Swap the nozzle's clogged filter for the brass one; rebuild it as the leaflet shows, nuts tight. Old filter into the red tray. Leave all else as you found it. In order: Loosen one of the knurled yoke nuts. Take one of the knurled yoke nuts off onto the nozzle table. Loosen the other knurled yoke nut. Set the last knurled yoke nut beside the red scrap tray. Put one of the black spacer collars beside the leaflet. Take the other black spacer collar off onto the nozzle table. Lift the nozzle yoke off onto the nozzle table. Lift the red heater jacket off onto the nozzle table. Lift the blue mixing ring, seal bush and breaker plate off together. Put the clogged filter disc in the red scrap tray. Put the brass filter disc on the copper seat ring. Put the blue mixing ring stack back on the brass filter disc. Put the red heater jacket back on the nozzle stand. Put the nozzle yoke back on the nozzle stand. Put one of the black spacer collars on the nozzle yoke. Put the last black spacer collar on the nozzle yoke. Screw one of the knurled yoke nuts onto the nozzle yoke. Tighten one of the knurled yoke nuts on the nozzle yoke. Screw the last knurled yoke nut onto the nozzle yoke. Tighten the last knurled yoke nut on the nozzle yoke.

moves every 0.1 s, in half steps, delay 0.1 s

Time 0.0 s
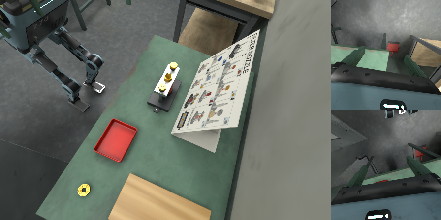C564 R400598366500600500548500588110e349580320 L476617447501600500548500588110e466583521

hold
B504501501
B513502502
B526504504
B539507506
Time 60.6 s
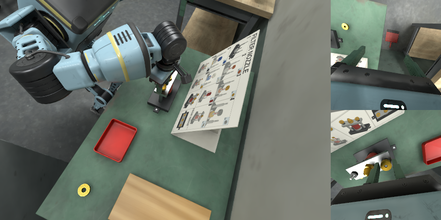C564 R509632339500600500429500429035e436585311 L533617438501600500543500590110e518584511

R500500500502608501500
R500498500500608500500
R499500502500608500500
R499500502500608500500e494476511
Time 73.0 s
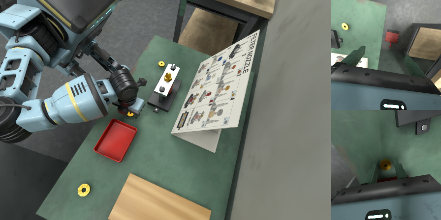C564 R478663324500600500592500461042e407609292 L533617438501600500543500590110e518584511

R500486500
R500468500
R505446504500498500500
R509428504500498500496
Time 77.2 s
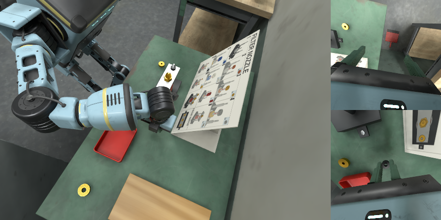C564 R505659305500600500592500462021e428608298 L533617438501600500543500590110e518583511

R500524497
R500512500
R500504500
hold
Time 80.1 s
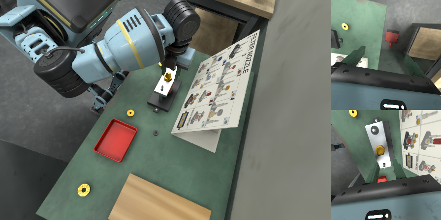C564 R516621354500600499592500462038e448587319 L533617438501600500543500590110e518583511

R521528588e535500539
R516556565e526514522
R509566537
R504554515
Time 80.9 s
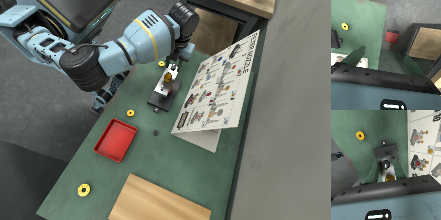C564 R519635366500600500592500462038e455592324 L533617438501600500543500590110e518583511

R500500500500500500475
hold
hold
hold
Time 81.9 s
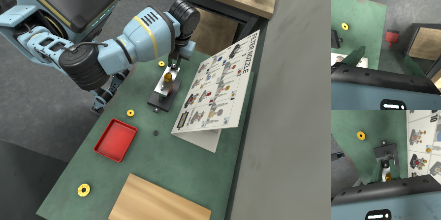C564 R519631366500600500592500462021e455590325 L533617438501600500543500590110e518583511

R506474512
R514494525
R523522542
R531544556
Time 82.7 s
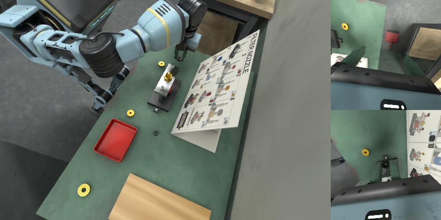C564 R528640384500600499592500462021e466596341 L533617438501600500543500590110e518583511

R529572557e527532548
R527572550e525532546
R519562537
R512552524
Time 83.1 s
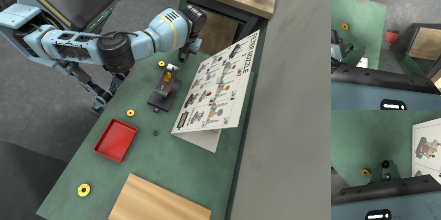C564 R534656395500600499592500462021e472603351 L533616438501600500543500590110e518583511

R507538510
R503526502
hold
R498504499
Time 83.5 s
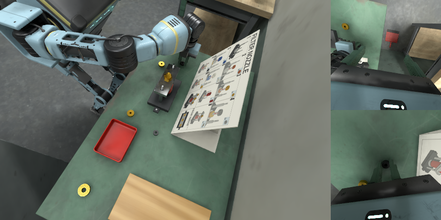C564 R535663398500600500592500462021e473606352 L533617438501600500543500590110e518583511

hold
hold
R500500500
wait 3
R500500500500500500514
hold
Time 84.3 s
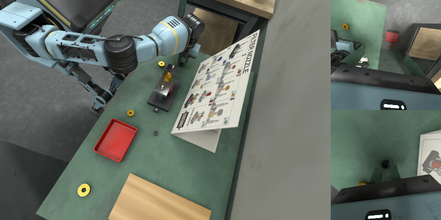C564 R535663398500600500592500462023e473606352 L533617438501600500543500590110e518583511

hold
hold
R500494500
R500482500
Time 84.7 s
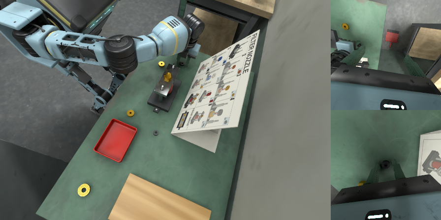C564 R535662398500600500592500462035e472606352 L533617438501600500543500590110e518583511

R498462496
R492436487
R488418473500500500533
R478414456
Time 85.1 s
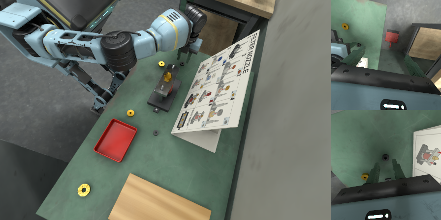C564 R534650395500600500592500462043e471600350 L533617438501600500543500590110e518583511

R469422439
R463432427
R460444420
R458454413
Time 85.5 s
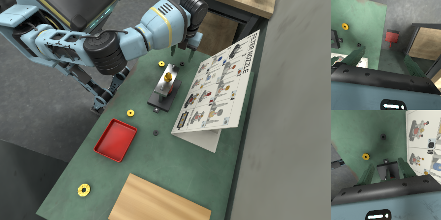C564 R525634377500600500592499462068e463592336 L533617438501600500543500590110e518583511

R456464409
R454478408e445490431
R458494413e445496436
R464518428
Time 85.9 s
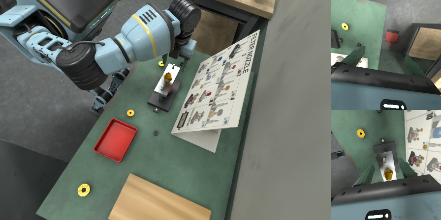C564 R517630359500600500592500462068e451590321 L533617438501600500543500590110e518583511

R476536452
R490542477
R496534495
R499518502
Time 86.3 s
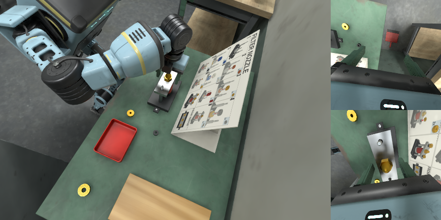C564 R514637353500600500592500462068e447594314 L533617438501600500543500590110e518583511

hold
hold
R502500501500500500472
hold
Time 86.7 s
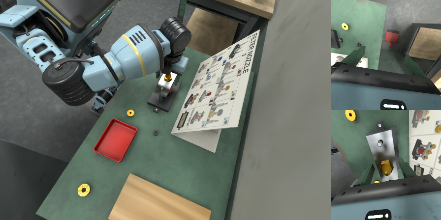C564 R514638353500600500592500462059e447595314 L533617438501600500543500590110e518583511

hold
hold
R498500499
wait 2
R498478499
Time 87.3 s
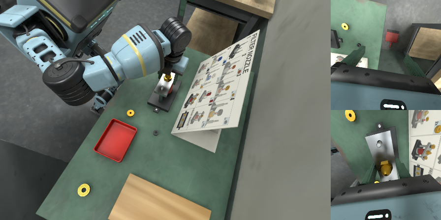C564 R514638353500600500592500462052e447595314 L533617438501600500543500590110e518583511

R498456499
R499432502
R496422502
R492412501
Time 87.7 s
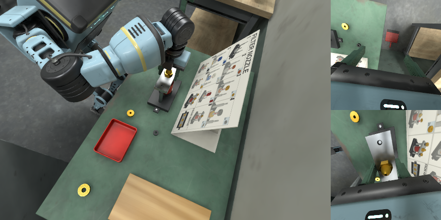C564 R514627353500600500592500462052e447590316 L533617438500600500543500590110e518583511

R483410502
R463430502
R443470499e456484472
R430520497e449506454
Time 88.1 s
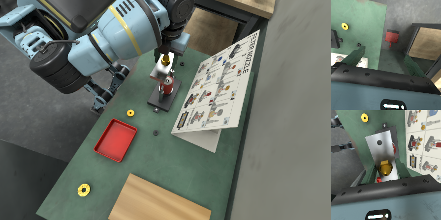C564 R506614353500600500592500462052e442584315 L533617438500600500543500590110e518583511

R427558497e447524447
R433578499
R442582501
R447588500
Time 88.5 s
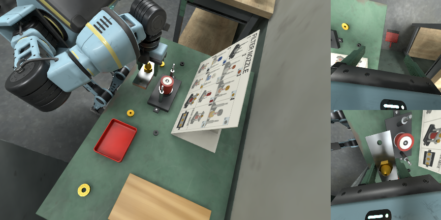C564 R491631352500600500592500462052e432591305 L533617438500600500543500590110e518583511

R453590499
R460592500e474540475
R470590500e478540479
R482576501e490534487
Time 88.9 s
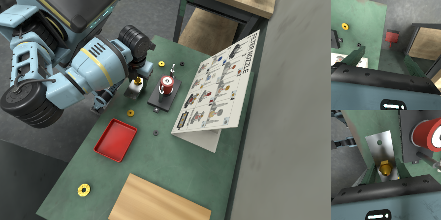C564 R482655352500600500592500462052e426602299 L533616438501600500543500590110e518583511

R490558503e496526492
R496536502e500514497
R497520500
R500506500
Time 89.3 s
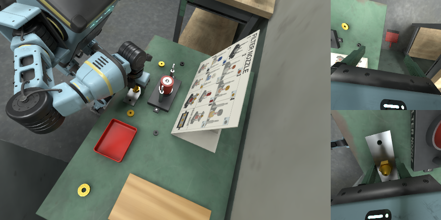C564 R482663352500600500592500462052e426606298 L533617438501600500543500590110e518583511

hold
hold
R500494500500500500500
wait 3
R500500500500500500513
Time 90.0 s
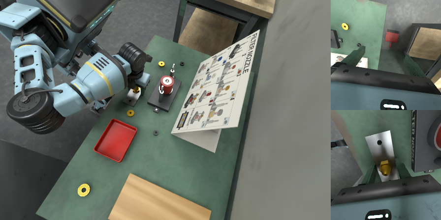C564 R482663352499600500592501462052e426606298 L533617438501600500543500590110e518583511

hold
hold
hold
hold
R499488502
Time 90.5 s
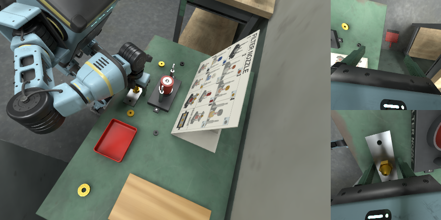C564 R482663352499600500592501462065e426606298 L533617438501600500543500590110e518583511

R500470500
R506444499
R513422500498500499505
R529410502
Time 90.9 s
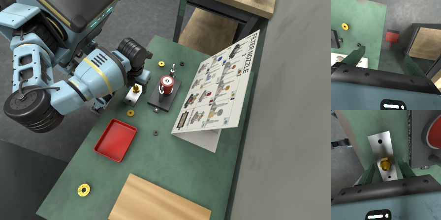C564 R482654352500600500592500462066e426601299 L533617438501600500543500590110e518583511

R546410502500500500500e530452527
R564418501
R576430499
R587452501
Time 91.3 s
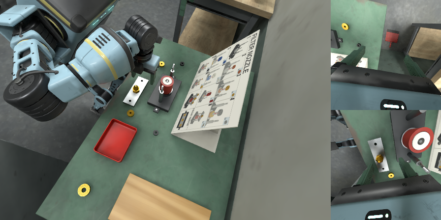C564 R496633352500600500592500462070e435592306 L533617438501600500543500590110e518583511

R594476501
R579516502
R556552499
R527568498
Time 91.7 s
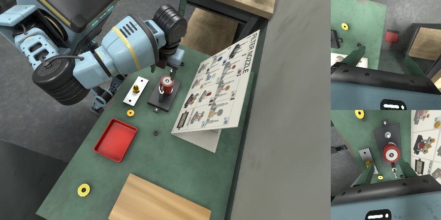C564 R512633353499600500592501462070e446594314 L533617438501600500543500590110e518583511

R508564499e502522494
R500542500e498512493
hold
hold
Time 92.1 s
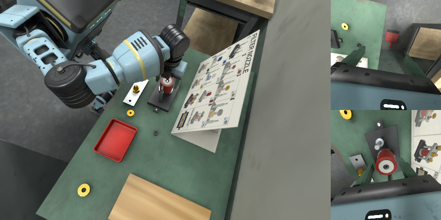C564 R514644353500600500592500462070e447597313 L533616438501600500543500590110e518583511

R500500500500500500479
R501500498
hold
R500500500
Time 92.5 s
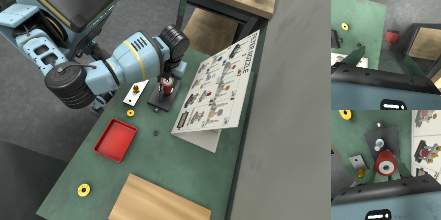C564 R514644353500600500592500462054e447597313 L533617438501600500543500590110e518583511

hold
R500500500500500500494
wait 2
R500484500
R500466500
R500448500
R499440502
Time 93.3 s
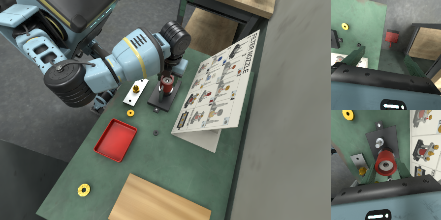C564 R514636353500600500592500462053e447595314 L533617438501600500543500590110e518583511

R500438500
R499440502
R493440510
R485446524
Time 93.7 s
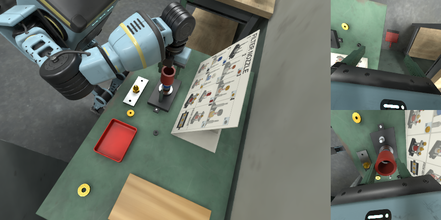C564 R513625354500600500592500462053e447589317 L533617438501600500543500590110e518583511

R470474543
R458506559e491488498
R456534562
R459550561
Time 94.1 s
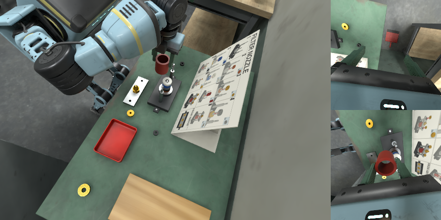C564 R505625365500600499592500462053e446587317 L533617438501600500543500590110e518583511

R462564557
R464570551
R471576541
R477576533
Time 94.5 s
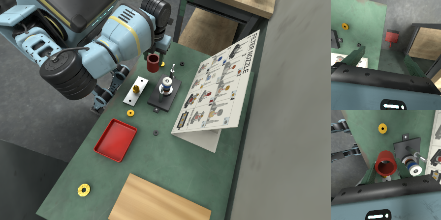C564 R497640376500600499592500462053e448592316 L533617438501600500543500590110e518583511

R486568522e510528497
R492552511e506516499
R496536505
R500524500
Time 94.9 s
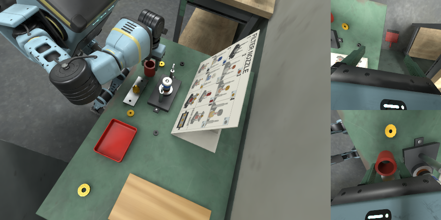C564 R495654379500600500592500462053e449597316 L533617438501600500543500590110e518583511

R500510500
hold
hold
R500504500500500500513
hold
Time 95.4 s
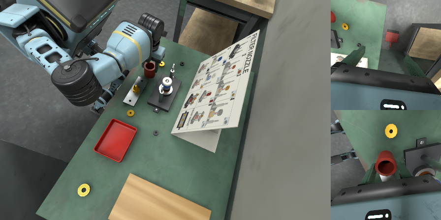C564 R495654379500600500592500462056e450598316 L533617438501600500543500590110e518583511

hold
hold
R500484500
R500458500
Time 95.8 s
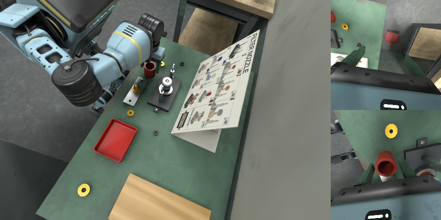C564 R495654379500600500592500462067e450598316 L533617438501600500543500590110e518583511

R504434491
R516420475
R531420456500500500487
R544430438
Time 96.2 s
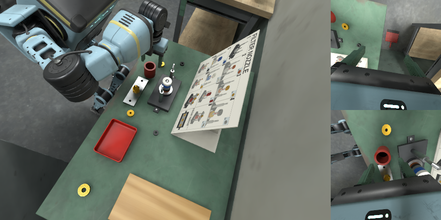C564 R499638374500600500592500462061e447592316 L533616438501600500543500590110e518583511

R552446424
R558468416e497494500
R553502423e500506497
R541540443e503524492
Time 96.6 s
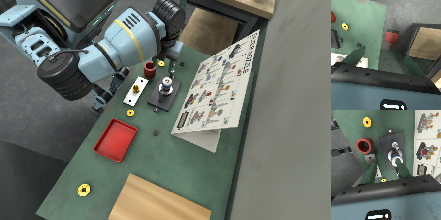C564 R511631357500600500592500462054e446591316 L533617438501600500543500590110e518583511

R523564467e501530488
R510564487e503532490
R501554498e498528489
R499544502e502520494
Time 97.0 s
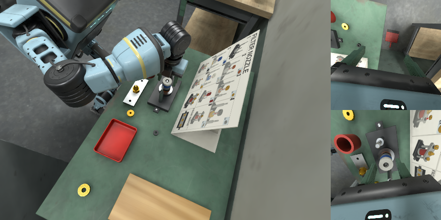C564 R514644353500600500592500462054e447597313 L533617438501600500543500590110e518583511

R499530502e502514497
Re501506498
R500502500
hold
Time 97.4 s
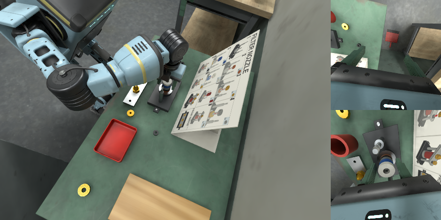C564 R514647353500600500592500462054e447599313 L533617438501600500543500590110e518582511

R500502500500500500476
hold
hold
hold
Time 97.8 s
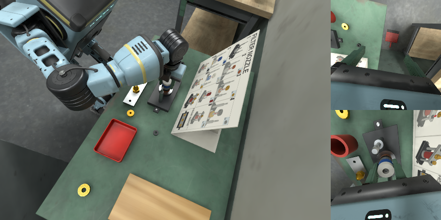C564 R514647353500600500592500462037e447599313 L533617438500600500543500590110e518583511

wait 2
R499482502500500500490
R499462502
R499444502
R499436502
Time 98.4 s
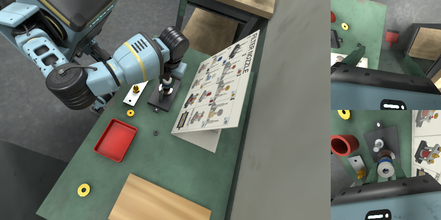C564 R514642353500600500592500462037e447596314 L533617438500600500543500590110e518582511

R503424510
R510418523
R522430547e524460548
R530452570e537466563
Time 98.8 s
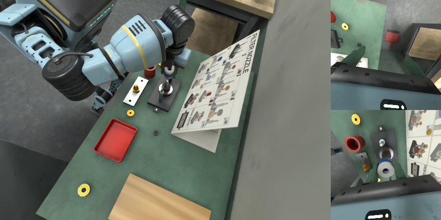C564 R516625358500600500592500462037e450588321 L533617438501600500543500590110e518583511

R536488582e543484565
R537518583
R533548575
R529568564
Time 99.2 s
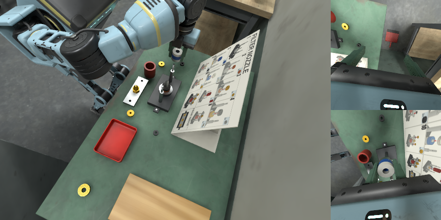C564 R523626374500600499592500462037e460588334 L533616438501600500543500590110e518583511

R523582552
R517588540
R513592530
R508592519
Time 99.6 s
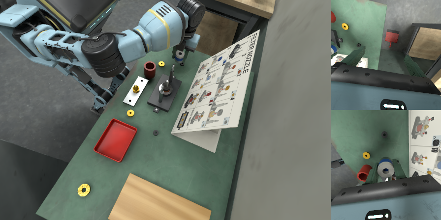C564 R527644385500600499592500462037e466598339 L533617438501600500543500590110e518583511

R504578511502500501500
R502560504
R499542502
R500526500
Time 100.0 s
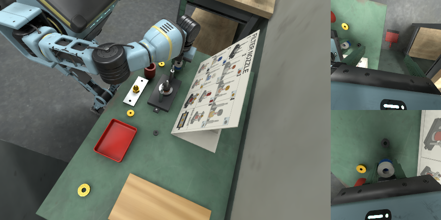C564 R528661387500600500592500462037e467605338 L533617438501600500543500590110e518583511

R500512500
hold
hold
R500498500
hold
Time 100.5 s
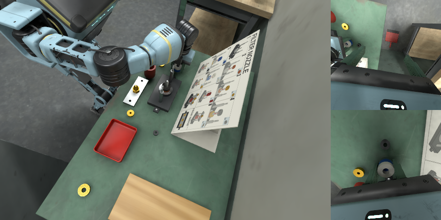C564 R528663387500600500592500462037e467606338 L533617438501600500543500590110e518583511

hold
hold
R500500500500500500513
hold
hold
